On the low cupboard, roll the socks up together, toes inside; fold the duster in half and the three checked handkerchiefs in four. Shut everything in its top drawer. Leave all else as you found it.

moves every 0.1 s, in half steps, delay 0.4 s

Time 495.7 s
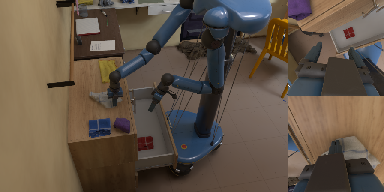C545 R453832558493599491404491475002e517753612 L517817541467594493538520590090e613783552

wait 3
R502502502
hold
hold
R501494504502508500500
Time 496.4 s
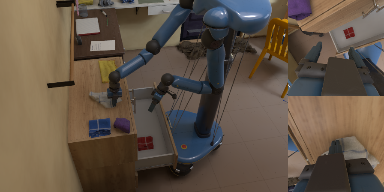C545 R453832558493599491404491475002e517752611 L517817540467594493538520590090e613783552

R501486506504514499500
R501480506504516499500
R501478504504516499500
R501480506506514499500
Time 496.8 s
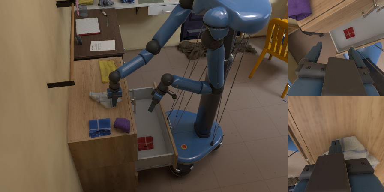C545 R453832558493599492403491476002e517753612 L517817540467594493538520590090e613783552

R499480506506514499500
R499486504
hold
hold
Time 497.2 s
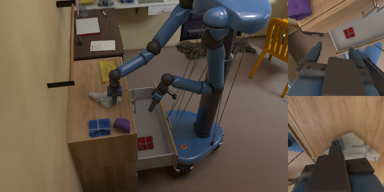C545 R453829559493600495401492487002e518753612 L517817540467594493538520590090e613783552

hold
R501484508498516500500
R501466516496532501500
R502462523496538501500
R502464523498538502500
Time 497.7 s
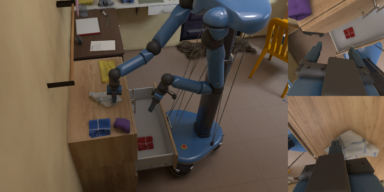C545 R453826560493600499401493492002e518753611 L517817540467594493538520590090e613783552

R500466522498538502500
R500468522496536501500
R500472524495536503500
R500476524498538502500
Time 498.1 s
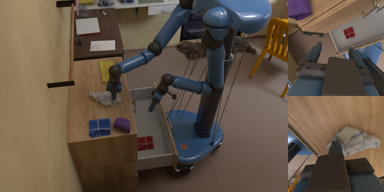C545 R453821563492600498401492508002e520757615 L517817540467594493538520590090e613783552

R500480524496538501500
R500482524496536501500
R500484524496536499500
R500482524496536499500
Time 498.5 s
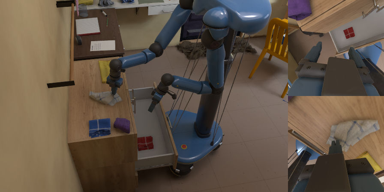C545 R453814568490599497407491536002e523762618 L517817540467594493538520590090e613783552

R499484526496538499500
R499486526496538499500
R499486526496536499500
R499486528496536499500
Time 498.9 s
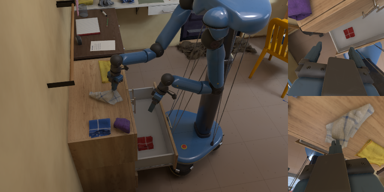C545 R453809574488599497424492564002e524764621 L517817540467594493538520590090e613783552

R499490528494538499500
R499492526494536499500
R499492526496536501500
R501496529496538499500
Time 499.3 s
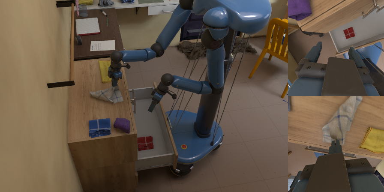C545 R453805579488599498445495583002e524766624 L517817540467594493538520590090e613783552

R501500529496536499500
R499500526496536499500
R499502526496538499500
R499504528496536499500
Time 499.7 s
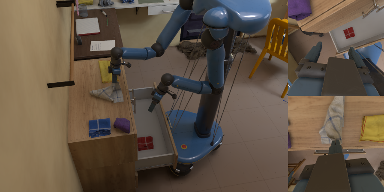C545 R452803586487599497471499596002e525768627 L517817540467594493538520590090e613783552

R501506529494536499500
R501506529494538499500
R499506528496536499500
R501508529496536499500
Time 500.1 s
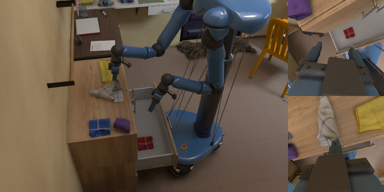C545 R452803591487599497496502600002e526769630 L517817540467594493538520590090e613783552

R501510529494538499500
R499510528494536499500
R499510528496536499500
R501510529496536499500
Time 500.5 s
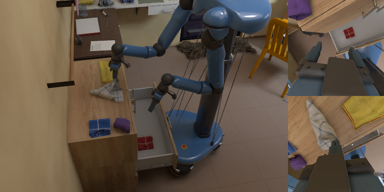C545 R452805598487599497528506596002e528771634 L517817540467594493538520590090e613783552

R501510529496536499500
R501512529494538499500
R501516529494538499500
R501518529496536499500
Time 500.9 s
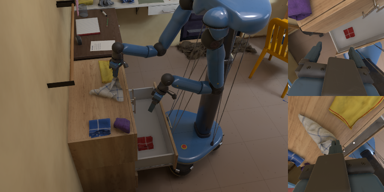C545 R452807604487599497551509586002e530773637 L517817540467594493538520590090e613783552

R501518531496536499500
R501520531496536499500
R501522529496538499500
R501524529494538499500
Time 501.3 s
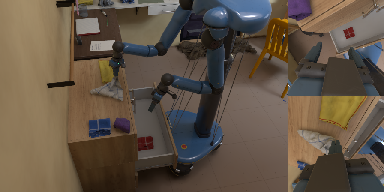C545 R452810611487599497575512565002e532775640 L517817540467594493538520590090e613783552

R501524531494536499500
R501524529496534499500
R501514516498520500500
hold
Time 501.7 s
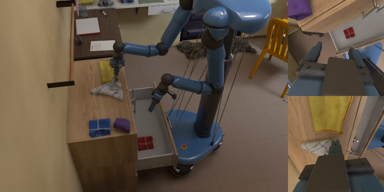C545 R452815617487599498591513540002e534776643 L517817540467594493538520590090e613783552

hold
R500498500500500500500
L497498504500502500460
R500500502498500500500 L476494522499514496460
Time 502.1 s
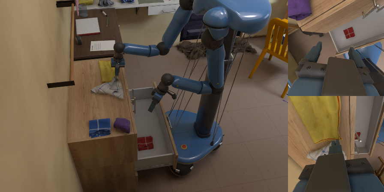C545 R452820623487599497597513519002e536777646 L517817540467594493538520590090e613783552

R500500502494500499500 L454490540496526491460
R500500502492500499500 L445488547492532488500
R498500502492500499500 L443492546492534488460
R499500504494500499500 L445494547494534489460
R501500504494500499500 L449494546496532491500
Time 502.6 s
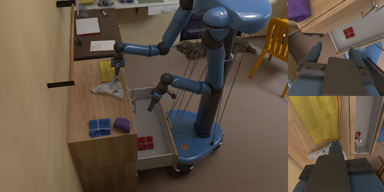C545 R452819623487599497598513518002e535777646 L516817541467594494540520589090e610783551

R502500500492500499500 L452496542496532491500
R500498500492500499500 L452498540494534489500
R500500502494500499500 L450498540494530489500
R500500502496500499500 L452500540496526491500
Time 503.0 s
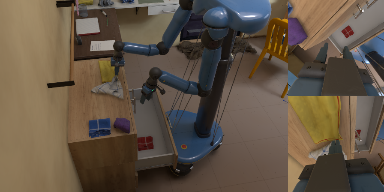C545 R452820624488599491598513517002e535778647 L502815553475597496565520573050e592785550

R500500502496500499500 L454504538499522492500
L457506537499520492500
R502498500498500500500 L457508535499518492500
R502498500498500500500 L457512535501516492500
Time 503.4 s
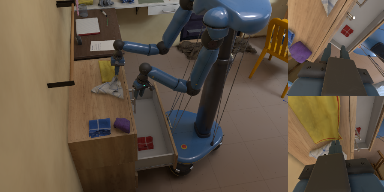C545 R452819624489598487598513516002e535778648 L493814561481598497581517557032e576784552

R500500502498500500500 L457516533501516494500
R500500502498500500500 L459518533501516494500
R500500502496500499500 L459522533501516492500
L462524530499516492500
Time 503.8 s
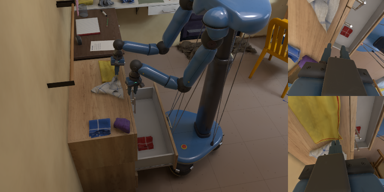C545 R452819624489598484598513516002e535778649 L481816570488599498591511540032e563781556

R500500500498500500500 L462524528499518494500
R500498498498500500500 L467524526501516494500
L481516517501510496500
hold
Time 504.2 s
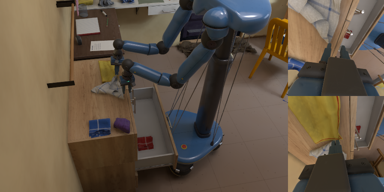C545 R452820624490598482598513516002e535778649 L472820578495600500596505529032e551776559

hold
hold
hold
L514500499
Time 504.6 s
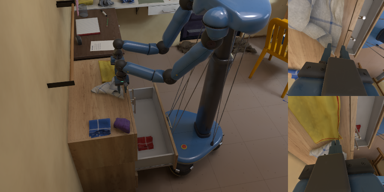C545 R452820624490598481598513515002e535778649 L465825583500600500598500518032e543771562

L527502499
L525506498500498500500
L517508495
L509512494
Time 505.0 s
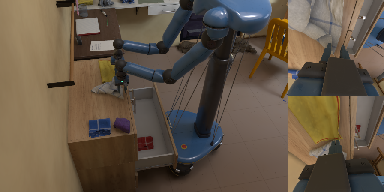C545 R452819624490598481598513515002e535778649 L465825583499600500598501518032e543771562

L503518492
L501518494
L499514492
L496510489
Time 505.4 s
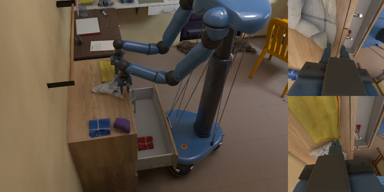C545 R452819624490598481598513515002e535778649 L470826582499600500598501519032e547774561

L492506488
L486502487
L482502485
L488500490
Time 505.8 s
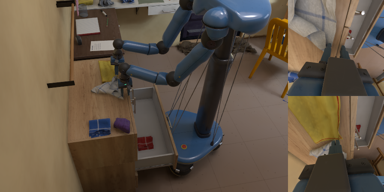C545 R452820624490598481598513515002e535778649 L470830581499600500598501519032e548774561

hold
hold
hold
L502500500
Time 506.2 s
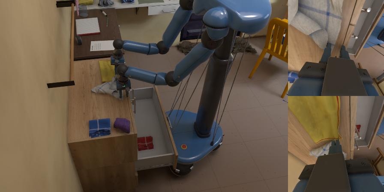C545 R452819624490598481598513515002e535778649 L468831578499600500598501519032e546773560

L500500498
L497502493
L492502488498502500500
L494504489
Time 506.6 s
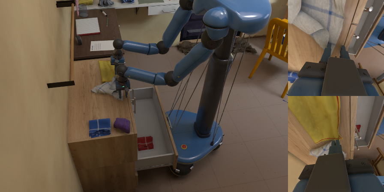C545 R452819624490598481598513515002e535778649 L467831577499600500598501519032e545773560

L495504493
L499506496
L498506498
L500508498
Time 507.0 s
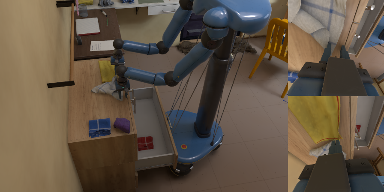C545 R452819624490598481598513515002e535778649 L467831576499600500598501519032e545773559

L500506498
L502506498500500498500
hold
hold
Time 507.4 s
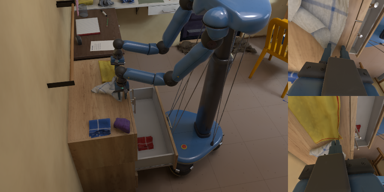C545 R452819624490598481598513515002e535778649 L466832575500600499598501518032e544772559

L502506498500500498495
hold
R500500500
hold
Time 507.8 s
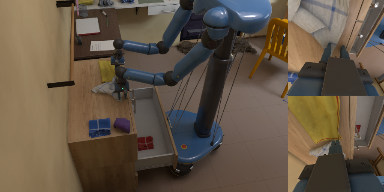C545 R452819624490598481598513515002e535778649 L465833575499600500598501518031e544772559

L502506500
hold
L502506500498500500495
L500506500
L498506498500500498495
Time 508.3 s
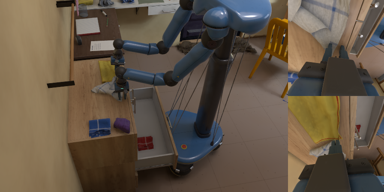C545 R452819624490598481598513515002e535778649 L465833575499600500598501518027e544772559

L496506497
L496506497500500498492
L496506499500500498492
L496506499
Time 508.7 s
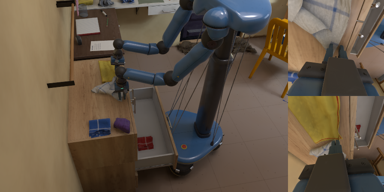C545 R452819624490598481598513516002e535778649 L465833575499600499598501518017e544772559

L490506498498500500500
L488506498498500502495
L492506499
hold
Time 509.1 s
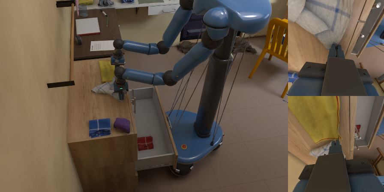C545 R452819624490598481598513515002e535778649 L464833574499600500598501518007e543771559

hold
hold
L500504500
hold
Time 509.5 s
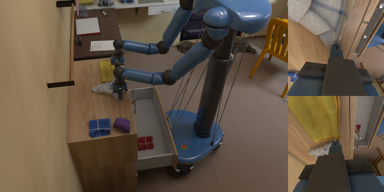C545 R452819624490598481598513515002e535778649 L462833574498600499598502517002e541770559

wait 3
R500498500502500500500 L502494498500498500500
R500498498504500501500 L503484496500498502500
R501494496506500501500 L503476494
R503490494506500501500 L503472492500500502500
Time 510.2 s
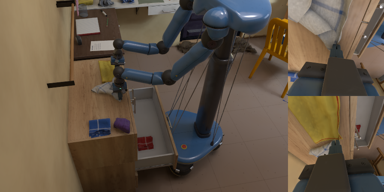C545 R452819624490598481598513515002e535778649 L462833574499600499598502517002e541770559

R503488494506500503500 L502468490499500504500
R502488490506500503500 L500466488499500506500
R501484484508500503500 L499462482499500508500
R498478479509500504500 L500456478498500510500
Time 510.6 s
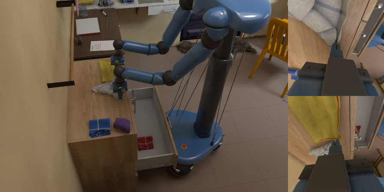C545 R452819624489598483598513516002e535778649 L462830573498600499598502518002e542771559

R498472475509500504500 L499452473498500512500
R499468471509500506500 L498448469498500512500
R499466471507500507500 L499448469498500510500
R501464472505500507500 L499448469498500512500
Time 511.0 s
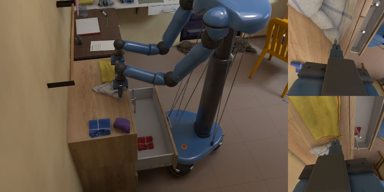C545 R453816622487598488598515517002e535778647 L462822571493600498598507518002e545773558

R499460471502500509500 L499448471498500512500
R499454471500500512500 L499448471498500512500
R499448469497500514500 L498446469496498513500
R499444469497500514500 L499444469496500513500
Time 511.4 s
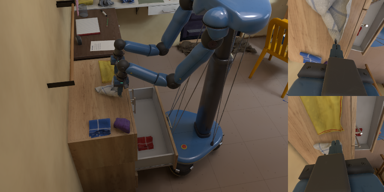C545 R452810616484598494597517518002e534777643 L462812565485599497597515518002e547774555

R498440467497500514500 L500442467497500514500
R499442469498500512500 L499446469498500512500
R501464482 L499466482499500508500
R499488494500500502500
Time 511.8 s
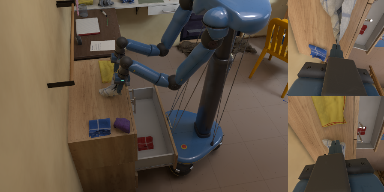C545 R452801610476597495595525518002e534776640 L462801558476597496595524518002e549775554

L500500500
R500500502
hold
hold
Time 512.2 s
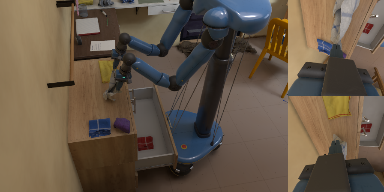C545 R452788603467594494593534517002e533775637 L462788552466594494592534517001e549775552

hold
hold
hold
hold
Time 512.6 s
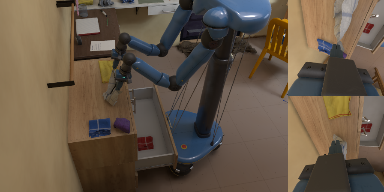C545 R452788603467594494592534517002e533775637 L462788552466594494592534517001e549775552

hold
hold
hold
hold
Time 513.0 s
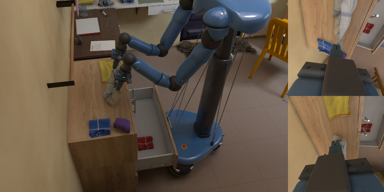C545 R452788603467594494592534517002e533775637 L462789551466594494592534517001e549775552

hold
hold
hold
hold
